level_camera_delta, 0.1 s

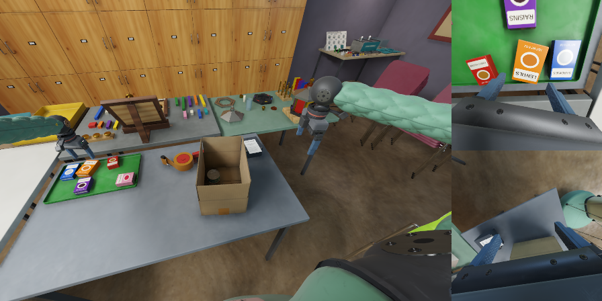R 317 438 520, 0 100 0, 4 0 -100, 110. L -771 657 653, 1 100 1, -100 1 3, 84. Base. Camera 751, 0 68 73, 100 0 0

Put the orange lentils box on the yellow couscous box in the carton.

R500500500 L500506499 B500500500
